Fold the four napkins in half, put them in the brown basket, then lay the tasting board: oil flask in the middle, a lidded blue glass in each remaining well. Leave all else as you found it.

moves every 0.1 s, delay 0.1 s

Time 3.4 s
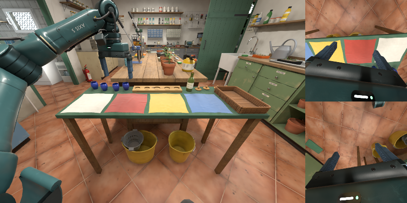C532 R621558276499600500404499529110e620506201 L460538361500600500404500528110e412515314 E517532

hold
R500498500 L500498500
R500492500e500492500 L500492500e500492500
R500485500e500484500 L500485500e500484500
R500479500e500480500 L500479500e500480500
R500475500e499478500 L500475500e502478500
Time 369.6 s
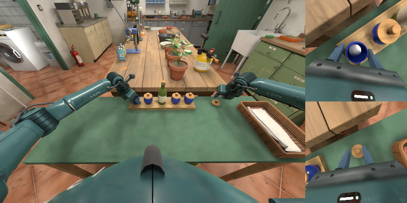C545 R604609370510587549598500479036e622546274 L470617369530591529570500428078e405570297 E500545

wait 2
L500499500
R500501500 L500497500
R500502500 L500493499
R500504500 L499489499
R500505500 L497485498
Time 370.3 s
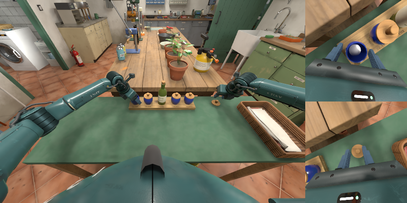C545 R604610370510587549598500479036e622546274 L470614369530591529570500428078e404569297 E500545

R500506500 L496481497
R500506500 L495479496
R501506500 L494479494500499500500
R501506500 L491482492500498500500
R500507500 L486483490500496500500
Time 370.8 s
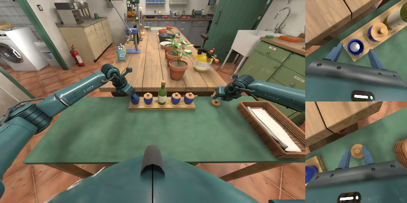C545 R604613370510587549598500479036e621547275 L467603366530591530571500430078e400565296 E500545

R500506500 L482484487500495500500
R500506500 L478485484500495500500
R500506500 L476487482500495500500
R500506500 L473488481500495500500
R500506500 L472489482499495500500
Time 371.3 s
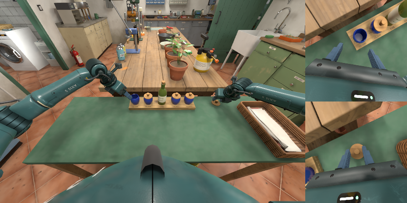C545 R604617371510587549598500479036e621548275 L456595358527590533577500436078e388562287 E500545

R500506500 L473491482499495500500
R500505500 L474491482500495500505
L474492483500494500500
R500501500 L474492484499493500505
L474492485499494500500
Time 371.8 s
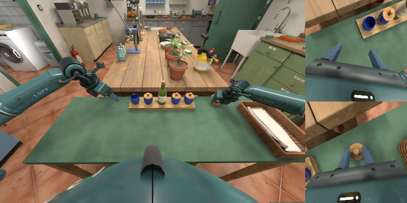C545 R604619371510587549598500479036e620549275 L441590349523590536584500445087e377557275 E500545

L474492485500494500505
L474492485500493500500
R500500500500500500497 L474493484500493500504
L473493484499494500500
R500500500500500500497 L473494485499494500504
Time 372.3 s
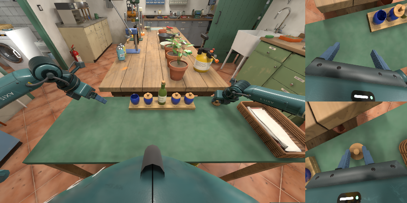C545 R604619371510587549598500479033e620549275 L427586340519590538590500456096e368551261 E500545

L473494485500494500500
R500500500500500500497 L473495485500494501504
L474495486500494501500
R500500500500500500497 L476496487500494500503
L478497489500495500500
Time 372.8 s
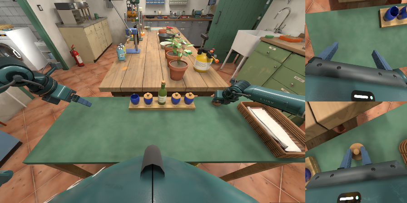C545 R604619371510587549598500479024e620549275 L412583332514590540594501467107e364542246 E500545

R500500500500500500497 L481498490500495500500
L484499492499496500500
R500500500500500500497 L488499494499497500503
L492500496
R500500500500500500497 L495500497500499500500
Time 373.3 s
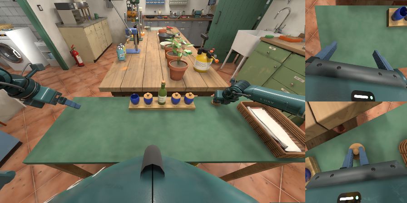C545 R604619371510587549598500479018e620549275 L403582327511591541597500474110e363537238 E500545

hold
R500500500500500500497
hold
R500500500500500500497
R500499500500500500497
R500498500500500500497
R500495500500500500497
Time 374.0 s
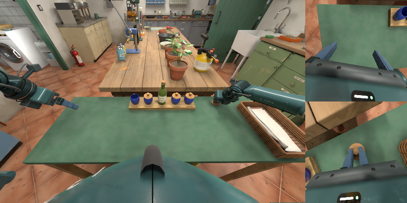C545 R604619370510587549598500479017e620549275 L402582327510591541597500475110e363536237 E500545

R500491500500500500497
R500487500500500500497
R500485500500500500497
R499484499500499500497
R497484497500499500497
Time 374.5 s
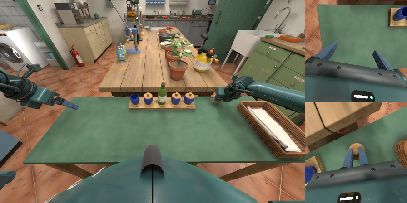C545 R604612370510587549598500480017e622547274 L402582327510591541597500475110e363536237 E500545

R493484495500499500497
R486485490500498500500
R480485485500498500500
R474485480500498500497
R470486478500497500500
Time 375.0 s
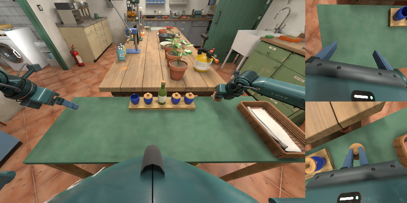C545 R595603363508586550599500483017e624544270 L402582327510591541597500475110e363536237 E500545

R467488478e502494497
R465490481500498500500e500494501
R465492485500497500500
R467493489500496500500
R467493491499496500500
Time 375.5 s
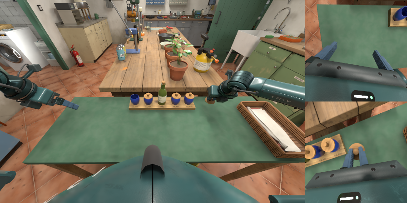C545 R575598353506586550599500489017e624543271 L402582327510591541597500475110e363536237 E500545

R466493491499497500500
R464494491500497500500
R463495492500497500500
R463496492500497501500e486497520
R462496493500496501500
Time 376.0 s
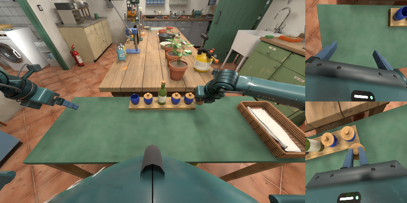C545 R557595349503586550600500495017e618542280 L402582327510591541597500475110e363536237 E500545

R462496494500496500500
R462496494500497500500
R462497495500497500500
R463498496500497500500
R463499497500496500500
